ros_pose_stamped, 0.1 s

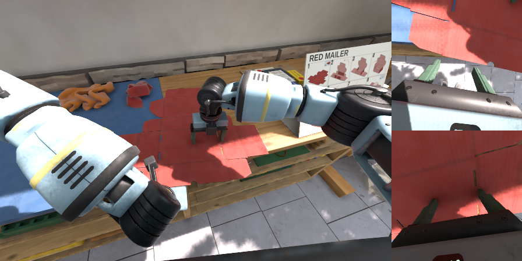R 554 -82 15, 1 0 -100, 2 -100 0, 97. L 364 62 11, 42 2 -91, 2 -100 -1, 76. Base. Head -5 49. Camera 211 -7 461, 66 -6 -75, -8 -100 0
right_pose: {position: {x: 0.5541, y: -0.0817, z: 0.0149}, orientation: {x: 1.000, y: 0.012, z: 0.003, w: 0.000}}
right_gripper: {position: 0.0966}
left_pose: {position: {x: 0.3637, y: 0.0625, z: 0.0110}, orientation: {x: -0.976, y: -0.009, z: -0.215, w: 0.008}}
left_gripper: {position: 0.0761}
base: {forward: 0.0000, left: 0.0000, turn_left: 0.000}
head: {pan: -0.084, tilt: 0.850}

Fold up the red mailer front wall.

right_pose: {position: {x: 0.5541, y: -0.0827, z: -0.0041}, orientation: {x: 1.000, y: 0.012, z: 0.000, w: 0.000}}
left_pose: {position: {x: 0.3635, y: 0.0585, z: -0.0074}, orientation: {x: -0.967, y: -0.011, z: -0.253, w: 0.005}}
base: {forward: -0.0001, left: 0.0002, turn_left: 0.000}
